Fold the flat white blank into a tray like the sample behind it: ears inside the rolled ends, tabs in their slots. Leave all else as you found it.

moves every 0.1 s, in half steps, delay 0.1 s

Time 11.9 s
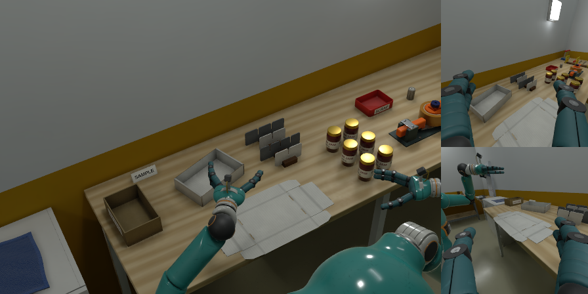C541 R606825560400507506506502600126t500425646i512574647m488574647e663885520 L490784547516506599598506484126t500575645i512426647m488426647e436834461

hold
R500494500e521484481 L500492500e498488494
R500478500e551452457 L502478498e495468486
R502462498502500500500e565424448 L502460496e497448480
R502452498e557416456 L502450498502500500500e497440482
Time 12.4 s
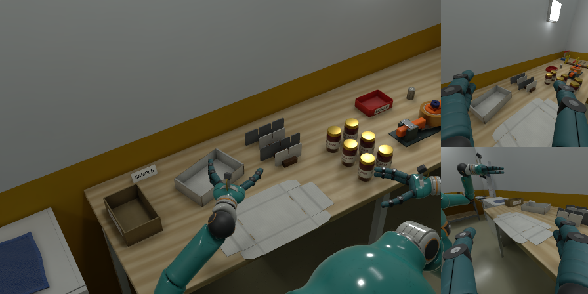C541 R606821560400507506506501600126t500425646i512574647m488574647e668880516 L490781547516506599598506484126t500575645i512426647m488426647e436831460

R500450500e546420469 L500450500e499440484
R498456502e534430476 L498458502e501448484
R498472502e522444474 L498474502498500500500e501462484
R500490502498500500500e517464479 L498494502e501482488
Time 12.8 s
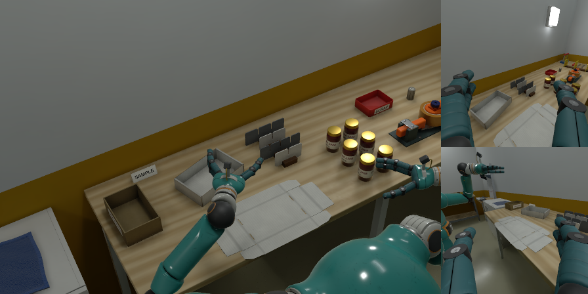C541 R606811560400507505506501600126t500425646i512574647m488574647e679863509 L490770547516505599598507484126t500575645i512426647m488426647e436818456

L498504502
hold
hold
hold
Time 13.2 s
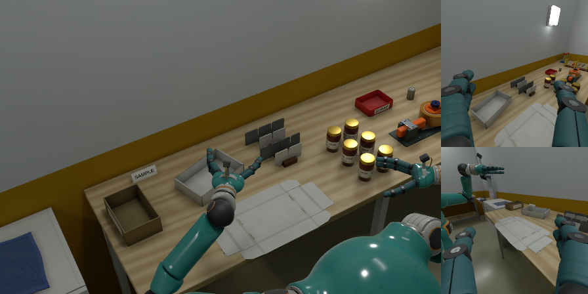C541 R606811560400507505505502600126t500425646i512574647m488574647e681858506 L490771547516506599598507484126t500575645i512426647m488426647e436816455

hold
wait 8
R487510517504500494500t500505500i500495500m500495500 L501514510494500496500t500495500i500505500m500505500
R474522534505500488500t500512500i500488500m500488500 L501530520485498491500t500488500i500512500m500512500
R461532549509498481500t500511500i500489500m500489500 L502544530479498487500t500488500i500512500m500512500
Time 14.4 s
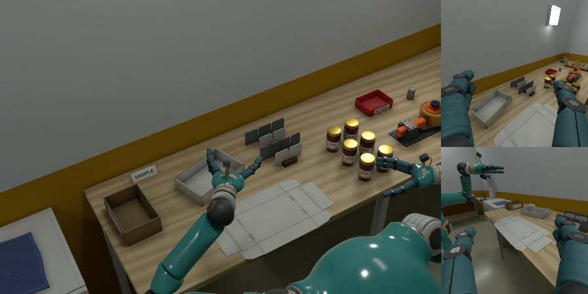C541 R605812562401509506506500600126t500426646i512572647m488572647e681858507 L490772548516507598599505484126t500574646i512427647m488427647e436816455

R451536555512496475500t500510499i500490499m500490499 L504552534475498486500t500490500i500511500m500511500
R445538554512498473500t500507499i500490499m500490499 L506556534473498484500t500493500i500511500m500511500
R443536546514498473500t500506500i500489500m500489500 L508558534473498484500t500495500i500511500m500511500
R440534536514498471500t500506500i500488500m500488500 L510556531473496486500t500495500i500511500m500511500
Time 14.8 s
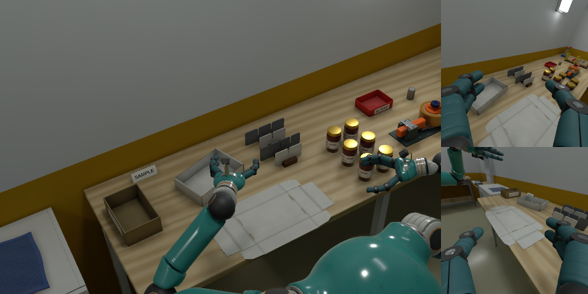C541 R595820572403525504503492600100t500440645i512557647m488557647e682852520 L490782555516523596599492485100t500560646i512443647m488443647e437817461

R440530528514498471500t500506500i500487497m500487497 L510556531471496486500t500494500i500511500m500511500
R441528518514498473500t500508500i500488493m500488493 L512556529473498486500t500492500i500511500m500511500
R441526512514498473500t500508500i500487486m500487486 L514556527473498484500t500492500i500511500m500511500
R440524504512498471500t500509498i500489487m500489487 L516554525473498484500t500491500i500512500m500512500
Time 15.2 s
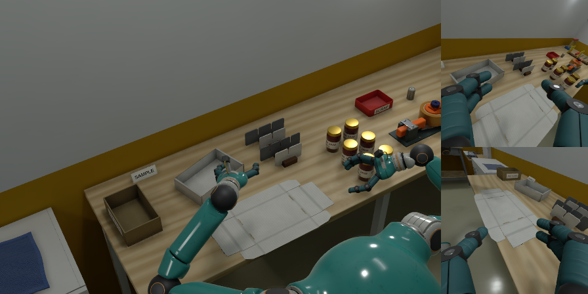C541 R583827579410544506498481598077t500448645i512541644m488541644e683842534 L493795562518540590597479490080t500553646i512456647m488456647e440818468

R440522496512498471500t500509494i500496493m500496493 L516552523473498484500t500491500i500512500m500512500
R441520492514496473500t500509491i500497497m500497497 L518554523473498486500t500491500i500512500m500512500
R443518486514496473500t500511488 L517554521473498486500t500491500i500513500m500513500
R447518481512496473500t500511494i500499499m500499499e472398560 L519550519473496484500t500489500i500513500m500513500
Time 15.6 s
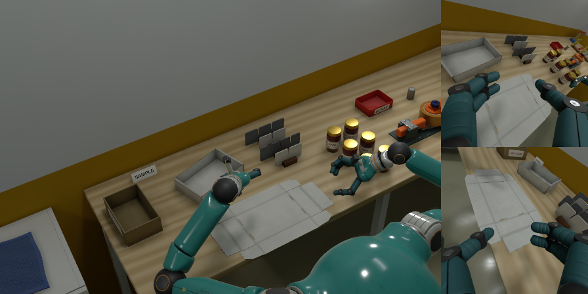C541 R570832579421561509490473596055t500460640i512532632m488532632e681825548 L496807567522555581594466497055t500542646i512470647m488470647e443820475

R450518477512496473500t500510500i500494497m500494497e463384554 L519548515473496486500t500488500i500506500m500506500
R463514480511498477500t500497502i500499500m500499500e465400542 L517540509479498489500t500487499i500506499m500506499
R475510484509500483500t500498495e470426528 L512530505483500491500t500486499
R481510487505500488500t500499495i500502501m500502501e470466526 L512524503487500491500t500496499i500505499m500505499
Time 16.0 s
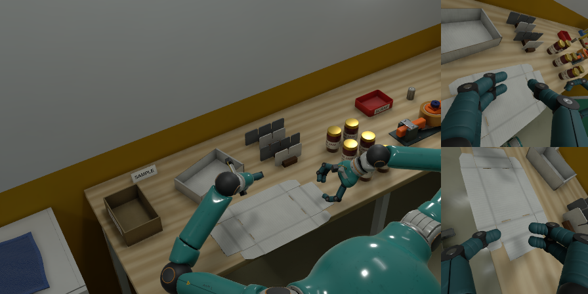C541 R561836575434574514482466592041t500470635i512528630m488528630e673802559 L500818570527566570590457507031t500528646i512480647m488480647e447822480

R481510487505498488500t500506496i500495498m500495498e466494532 L512520505488498493500t500499500i500501500m500501500
R475514482507498482500t500500499i500501500m500501500e441540554 L514532505483498491500t500497499i500502499m500502499e507502508
R468518474510496475500t500500499e410568570 L518542507477498487500t500485495i500509497m500509497e517512519
R466520468514496473500 L522548505473498484500t500496500i500499500m500499500
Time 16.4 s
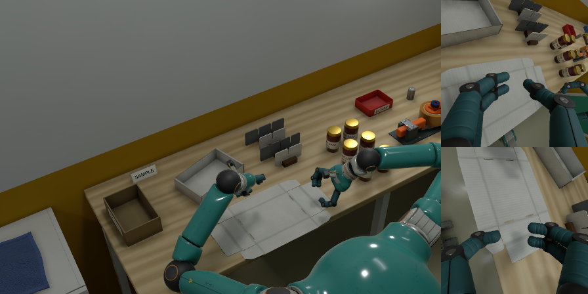C541 R557839572442580518478464591039t500471630i512527630m488527630e664801567 L503823571531571563587452512021t500522645i512484646m488484646e448823483

R470520468514496473500 L524546500473498484500t500495498i500504499m500504499
R476522467514496471500 L524546496473496486500t500504503i500495502m500495502
R480524469512498471500 L526546494473496486500t500503502
R484528471512498471500 L526546492473498484500
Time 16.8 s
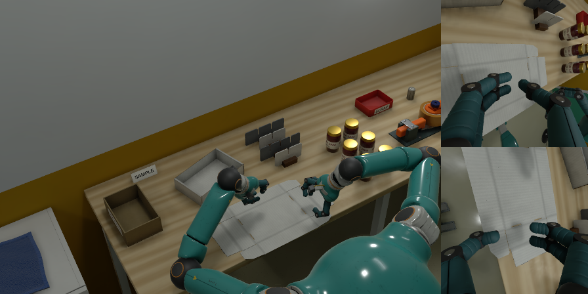C541 R550843565458587525467460586043t500469630i512530631m488530631e641812580 L508834571538579548580446524011t500515644i512487645m488487645e453826487

R490532473514496471500e403506518 L525544490473498484500
R490534471512496475500e417494513 L525546488475498486500
R488534469509498481500e428488509 L521546491477498487500
R486530475505500490500e446492504 L514540497486498493500
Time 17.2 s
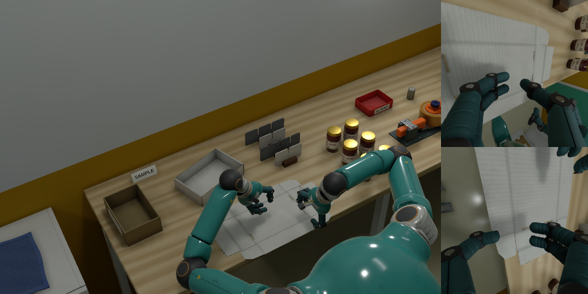C541 R548850559476591533457459581043t500469630i512530631m488530631e620813584 L514844568547582533573443537017t500518645i512484647m488484647e456831490

R487524481502500496500e464496500 L506532504
R491514489e482500499 L502520506500500500500
Re494500498
R500502498
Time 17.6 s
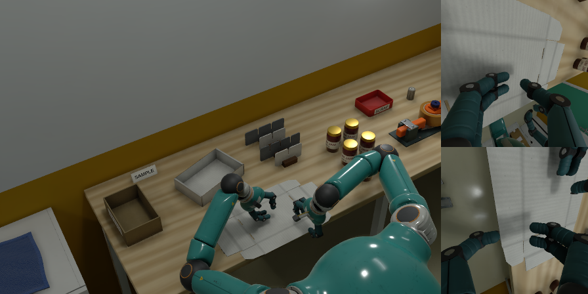C541 R546855555480591536455459579043t500469630i512530631m488530631e612812585 L516851568550582528571443541017t500518645i512484647m488484647e458834490

hold
hold
hold
L500506500
L500524500
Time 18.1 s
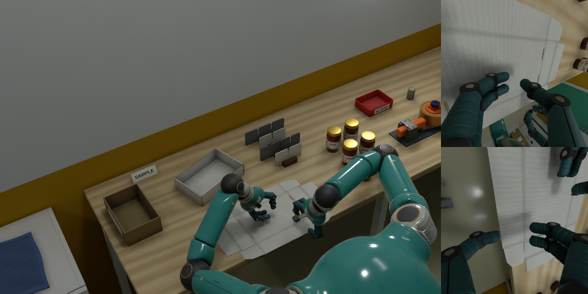C541 R546855555480591536455459580043t500469630i512530631m488530631e612812584 L516851568550582528571443541017t500518645i512484647m488484647e458834490

L500540500
L500542500
L500536500
L500532500
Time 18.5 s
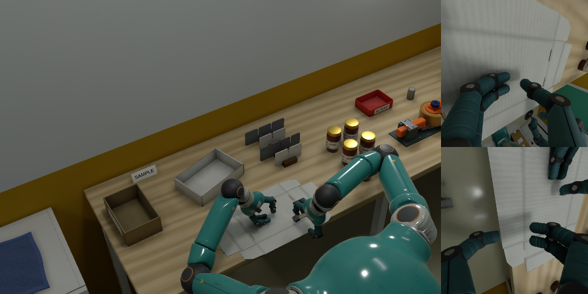C541 R546855555480591536455459580043t500469630i512530631m488530631e612812584 L516857569550582529571443540015t500518645i512486645m488486645e459837488

Li500493503m500493503
L504528502i500490503m500490503
Li500488504m500489504
Li500487504m500487504
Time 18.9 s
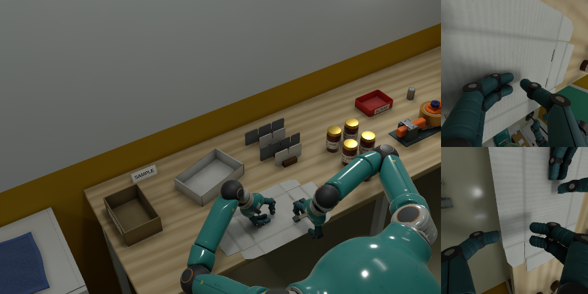C541 R546855554480591536455459580043t500469630i512530631m488530631e612812584 L515857568549582529572443540010t500518645i512490644m488490644e458837488

Li500485505m500485505
R498506504 Li500484505m500484505
R498522504e504492502 L504532502i500483505m500483505
R498536504498498500500e510490501 Li500482506m500482506
R497538508 Li500480506m500480506
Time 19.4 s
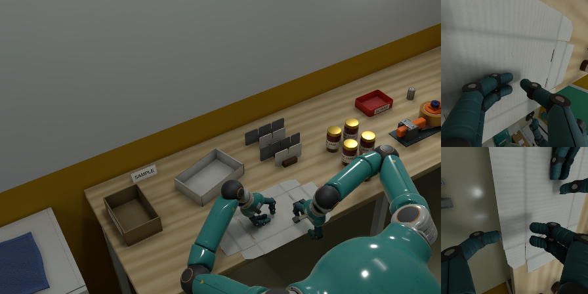C541 R546857554480591536455459580043t500469630i512530631m488530631e612812585 L516857568549582529572443540011t500518646i512490644m488490644e458837488

R495530512 L504534502i500479506m500479506
R493518516 Li500478506m500478506
R491506519500500498500 Li500477506m500477506
R493492514496500496500 L502534502498500498500i500476506m500476506
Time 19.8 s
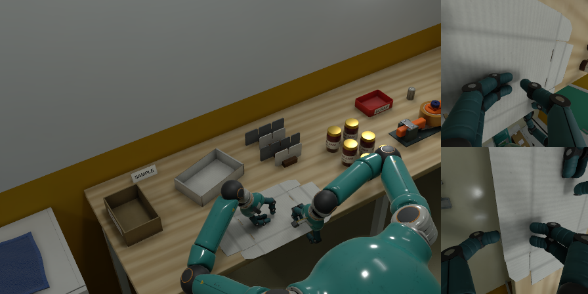C541 R545863556480591535455460579043t500469630i512530631m488530631e614813584 L516857568549582529572443540012t500518646i512489645m488489644e458837488

R493482512492500495500 Li500475506m500475506
R495478512488500495500 L502536500i500474506m500474506
R493476512484500493500 Li500474506m500473507
R493474514481500489500 Li500473506
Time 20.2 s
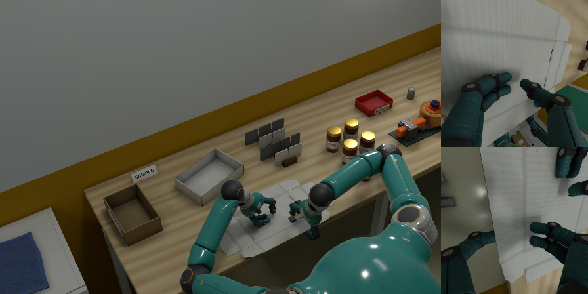C541 R544861558483594530453466581046t500467630i512530631m488530631e614811585 L516857568550582530571442540013t500518646i512487645m488487645e458837488

R491474517479500489500t500503499 Li500472506m500472506
R487476521479500489500 Li500472506m500472506
R485478523481500489500t500504499 L500538500i500471505m500471506
R484480527485500491500t500504498 Lm500471506
